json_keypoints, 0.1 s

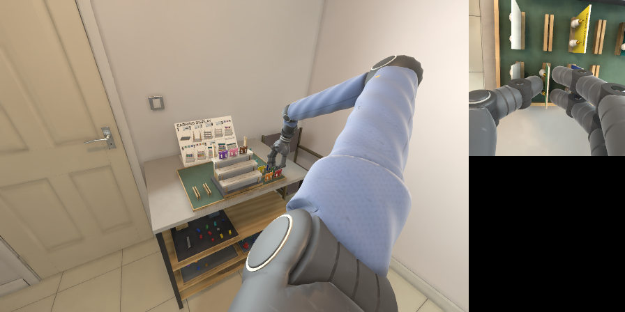R 314 -1027 68, 20 7 -98, 81 -57 12, 9, tips 0 -16 177, 15 15 178, -15 15 178. Base. Head -62 28. Camera 94 -91 653, 41 -77 -48, -88 -47 0
{"arm": {"points": [290.3, -1035.1, 185.1, 302.3, -1018.4, 66.0, 325.6, -1034.8, 69.5], "thumb": [0.0, -16.2, 176.5], "index": [15.2, 15.3, 177.9], "middle": [-15.2, 14.9, 178.0]}, "base": [0.0, 0.0, 0.000], "head": [-1.083, 0.495]}

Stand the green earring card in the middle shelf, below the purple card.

{"arm": {"points": [290.2, -1035.1, 185.0, 305.8, -1020.9, 66.5, 322.0, -1032.3, 69.0], "thumb": [0.0, -11.2, 176.5], "index": [15.2, 10.3, 177.9], "middle": [-15.2, 9.9, 178.0]}, "head": [-1.082, 0.495]}
